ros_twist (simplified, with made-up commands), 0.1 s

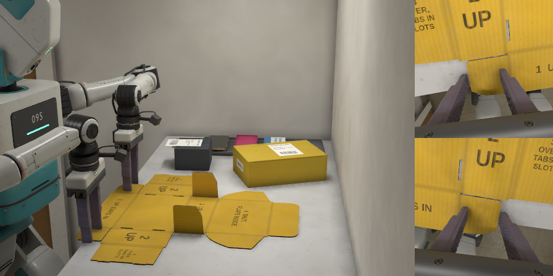R 377 -149 815, -1 6 -100, 15 -99 -6, 56. L 326 171 815, 1 -6 -100, 15 -99 6, 56. Base. Camera 1047 -1263 1411, -31 91 -28, 95 32 -1

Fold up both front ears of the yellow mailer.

right_twist: {linear: {x: 0.003, y: 0.010, z: 0.013}, angular: {x: 0.00, y: 0.00, z: 0.00}}
right_gripper: {position: 0.056}
left_twist: {linear: {x: 0.002, y: -0.007, z: 0.019}, angular: {x: 0.00, y: 0.00, z: 0.00}}
left_gripper: {position: 0.056}
cmd_vel: {linear: {x: 0.000, y: 0.000}, angular: {z: 0.00}}
